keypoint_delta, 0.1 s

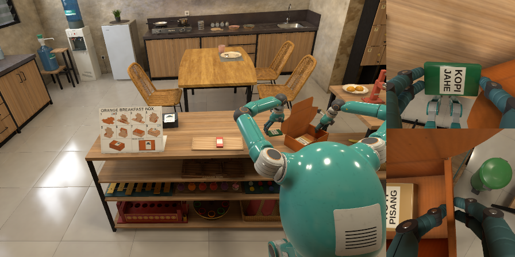R 766 950 1381, -20 94 27, 86 4 51, 4, tips 0 -10 145, 12 11 147, -12 12 146. L 462 901 1328, -2 99 10, 99 0 16, 85, tips 0 54 146, 12 -48 147, -12 -48 147. Base. Camera 1813, -3 54 84, 100 6 0

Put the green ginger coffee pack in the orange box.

R500500500504500502496499497t500514493i500487495m500489495 L480500502486500497515500502t500489500i500508500m500508500 B500500500
